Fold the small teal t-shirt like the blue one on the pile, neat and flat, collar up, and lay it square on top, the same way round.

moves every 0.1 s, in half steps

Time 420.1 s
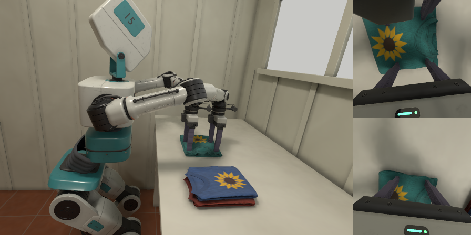C517 R557607478500600500512500401090e517529415 L523607473500600500513500401090e493534542

R502502488 L502502490
R502502490 L502502490
R502502492 L502504492
R500502494 L500502494
R500502496 L500502496
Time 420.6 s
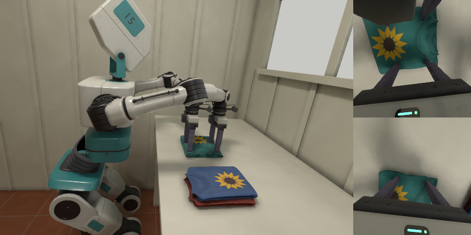C517 R558607475500600500512500401090e517528413 L523607471500600500513500401090e494534540

hold
hold
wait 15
R502502496500506500500 L500502504500506500500
R502502492500510500500 L500502506500512500500
R500502490500514500500 L500502508500514500500
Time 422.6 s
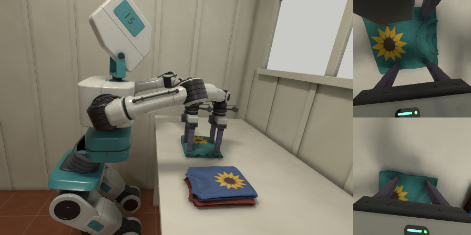C517 R558607475500600500509500400090e517528412 L523607471500600500510500401090e494534540

R500502490500516500500 L498504510500516500500
R498502488500518500500 L498504512500520500500
R498502486500520500500 L498502512500522500500
R496502484500522500500 L498502514500522500500
R494502484498522500500 L496502514500522500500
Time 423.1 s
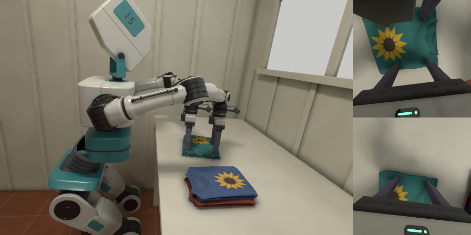C517 R557607471501600501491501400090e517526408 L523607474500600499491499400090e493535543

R492502484498524502500 L496502514502524500500
R492502484500524502500 L496502514502524500500
R488502484500524500500 L496502514500526500500
R486500484500526500500 L494504516500526500500
R484502482500526500500 L492504516502526500500
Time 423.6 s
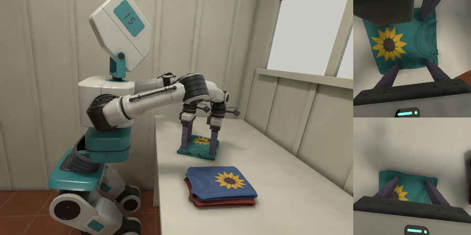C517 R554607467501600500468500405090e516524403 L521607477500600499469499405090e492536547

R482502482500524500500 L494502514502526500500e496496510
R482502484500524502500 L494502512500526502500
R480502484500524502500 L492502514500524502500
R478502484498524500500 L492504512502524500500
R478502484498522500500 L492502510502524500500
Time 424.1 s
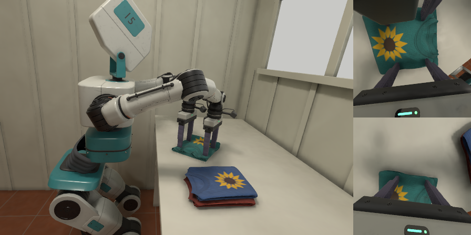C517 R549607462501600500447500415090e514520398 L520607480500600500448500415090e491536550

R478502486500522502500 L492502510500522500500
R478502488500520502500 L492502510500522500500
R478502488500518500500 L492502508500520500500
R480502490500516500500 L492502508500518500500
R482502490500516502500 L494502506502516500500
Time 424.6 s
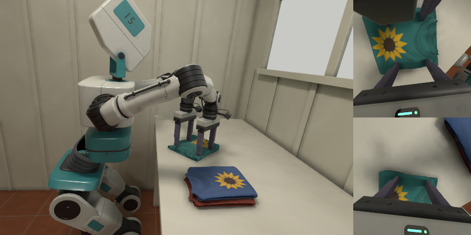C517 R543607459501600500432501426090e512517394 L517607481500600499433499426090e490537552

R484502492500512502500 L494504506502512500500
R490502496500506500500 L496502504500508502500
R496502498498502500500
hold
hold
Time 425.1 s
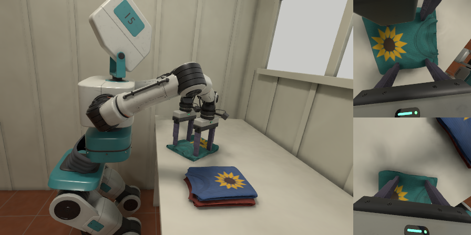C517 R541607458501600500428500431090e511516393 L517607482499600499428499430090e490538553

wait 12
R496502500500502500500 L498504504502504500500
R492502498500506502500 L496504506502506500500
R490502496500508502500 L496502506502508500500
R486502494500510500500e492488498 L496502506502510500500
R482502492500512500500 L494502506502512500500
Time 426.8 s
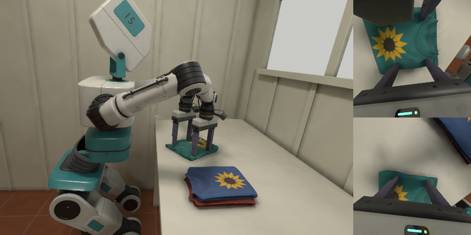C517 R539607457500600500424500435090e510515392 L516607483500600500424500435090e490538553

R480500492500512500500 L492502506500514500500
R480502492500514502500 L492502504500514500500e496494506
R478502492500514502500 L490502504502516500500
R474502492500516500500 L490502504502516500500
R472502492498516500500 L490504504500518500500
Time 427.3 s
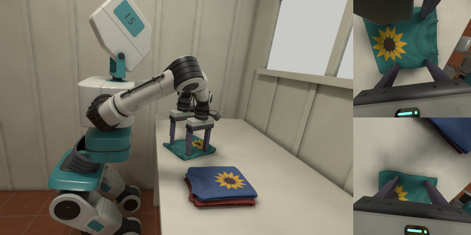C517 R533607455500600500416501446090e508511389 L514607483500600501416501445090e489537554

R472502492498518502500 L488504504500518500500
R470502492500518502500 L488502504500518500500
R468502490500518500500 L486502504502520500500
R466502490500518500500 L486502502502520502500
R464502492500520502500 L486502502500520502500
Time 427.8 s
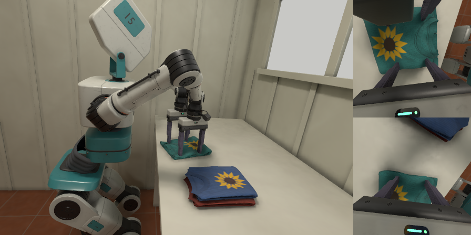C517 R524607452501600500408501461090e504508387 L511607484500600501408500461090e489538555

R462502492500520502500 L484502502500520500500
R462502492500520500500 L484502502500520500500
R462502492500518500500 L484502500500520500500
R462502492500518502500 L482504500500520500500
R460502492500518502500 L482504500502520500500
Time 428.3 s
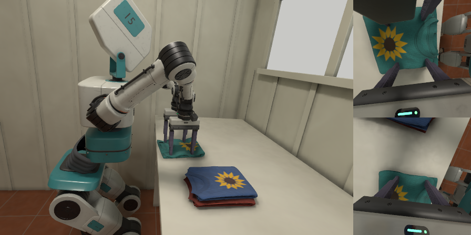C517 R514607450500600500402500479090e501503385 L506607484500600500402500478090e489538557

R462500494500516502500 L480502498502516500500
R466502496500512502500 L478502498500512500500
R470502496 L474502498
R470502496 L472502496
R472502496 L472502496e500494496
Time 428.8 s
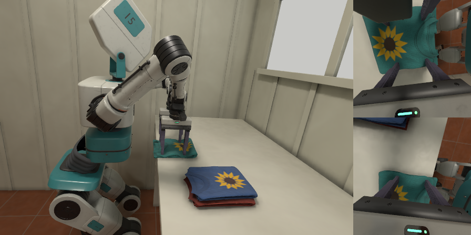C517 R505607449500600500401500488090e497500385 L500607483501600500401501487090e488538557

R474502496 L474502496e500492496
R476502496e488486508 L474502498e500494498
R478502498e484482512 L476502498e500496498
R478500498e484482512 L478502498
R480502496e484484512 L480502498500502502500
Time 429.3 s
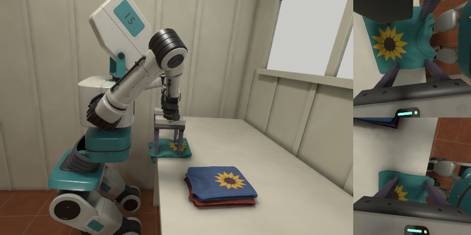C517 R498607448500600500401500488090e494496386 L494607482501600500401501487090e488536557

R484502498e486486512 L482502498
R486500500e488488508 L486502498
Re494494506 L492502498
R498502500
hold
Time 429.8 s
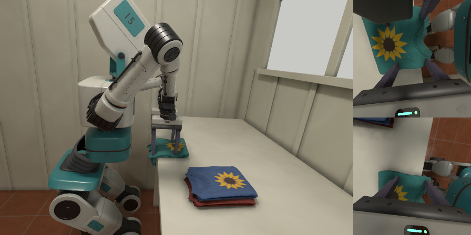C517 R496607447500600500401500488090e491493388 L491608481500600500401500488091e488536556

hold
L498500500
hold
hold
hold
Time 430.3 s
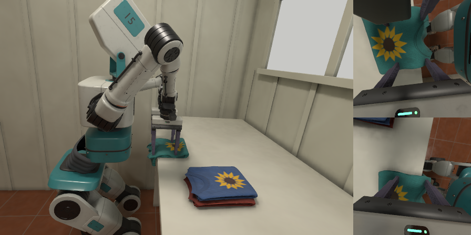C517 R496607447500600500401500488090e491493388 L491607481500600500401500488091e488536556

hold
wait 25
R500498500 L500498500
R500494500 L500496500
R500492500 L500492500
R500490500 L500490500
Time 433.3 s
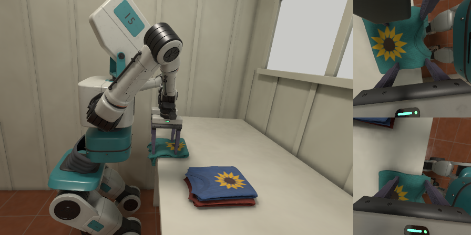C517 R496607447500600500401500488090e490493388 L491607481500600500401500488090e488536556

R500488500 L500488500
R500488500 L500486500
R500488500 L500488500
R500490500 L502490500
hold
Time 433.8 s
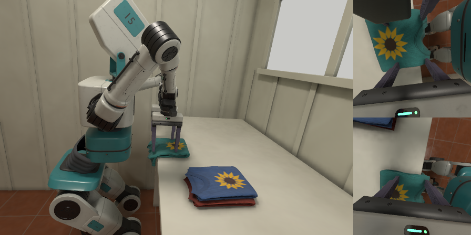C517 R496603447500600500401500488090e489493386 L491603481500600500401500488090e488534556

hold
hold
hold
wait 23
R500490500 L500490500
R500480500 L498480500
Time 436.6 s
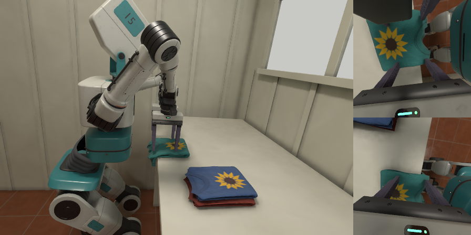C517 R496602447499600500401500488090e489493385 L491602481500600500401500488090e488534556

R500472500 L500472500
R500468500 L500468500
R500470500 L500470500
R500476500 L500478500
R500488500 L500488502
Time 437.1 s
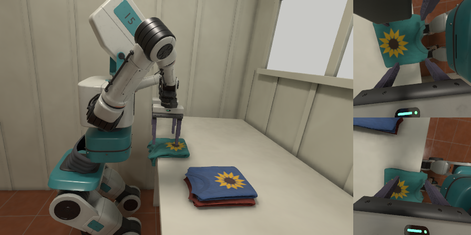C517 R496595447500600500401500488090e486492381 L491595481500600500401500488090e487530556

R500496500
L500500500
hold
hold
B495500499
B487500498
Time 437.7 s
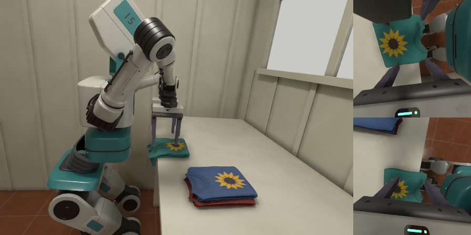C517 R495594447499600500401499488090e485492381 L490595481500600500401500488090e486530556

B477500498
B467500497
B458500496
B451500495
B445500494
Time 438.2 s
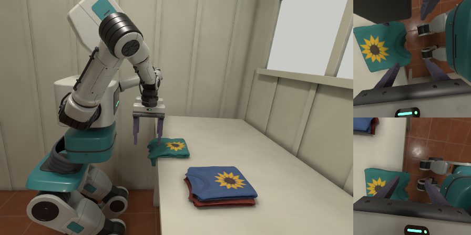C517 R476594442499600500401499489090e465492377 L472595477500600500401500489090e469530552

B439501493
B435501493
B433500493
B432500493
B432500493
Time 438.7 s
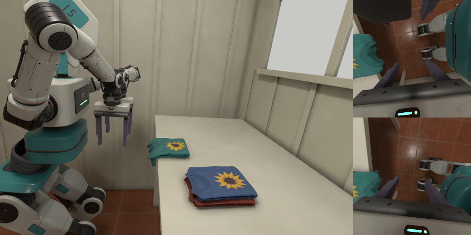C517 R437594433499600500400500492090e428492369 L434595468500600500400500492090e436530544

B434501493
B437501493
B441500494
B447500495
B453500495
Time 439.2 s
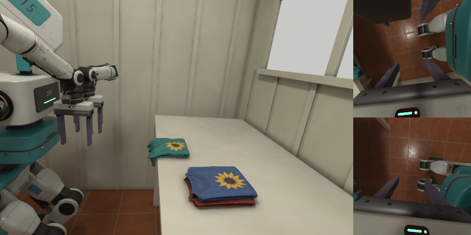C517 R404594427500600500400500494090e393492363 L402594462500600500400500494090e405530537

B461500496
B470500497
B479500498
B488500499
hold
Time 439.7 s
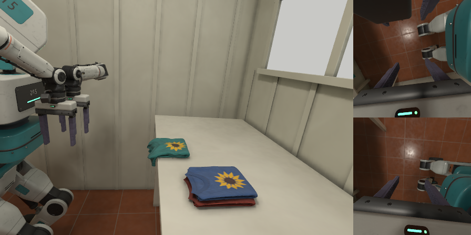C517 R391594425500600500400500495090e377492360 L389594459500600500400500495090e391530534

hold
hold
hold
hold
hold
R500500500500498500500
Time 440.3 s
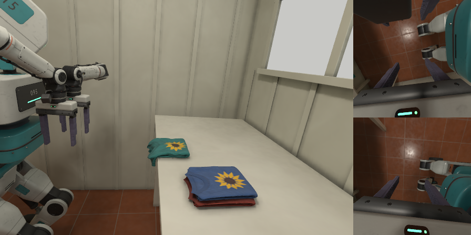C517 R392594425500600500400500495090e377492360 L390594460500600500400500495090e391530534

R500502502500496500500
R500504502500492502500e500498504
R500504504500488502500e500496506
R500504504502486504500e500496506
R500506504502482504500e502496508
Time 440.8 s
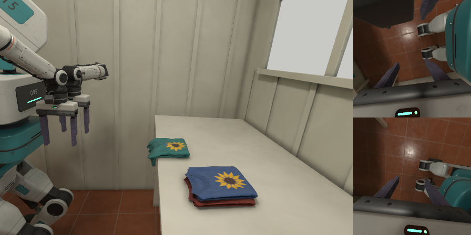C517 R392595426498600501401498487090e377491361 L390594460500600500400500495090e391530534

R500508506502478504500e502498510
R500508508502476504500e502498514
R502510508502474504500e502496514
R502510508504470504500e502496514
R504512508506466504500e502496516
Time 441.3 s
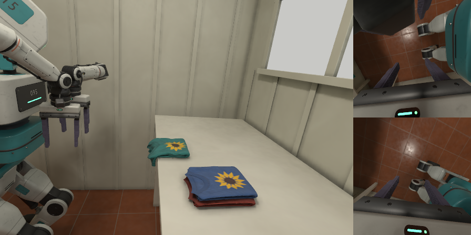C517 R392598428493600502407494463090e378491365 L390595460500600500400500495090e391530534

R506512508506464504500e502494518
R508512510506464502500e504496520
R508514512508462502500e504496520
R512514514510458500500e504496522
R514516518512456500500e504498524
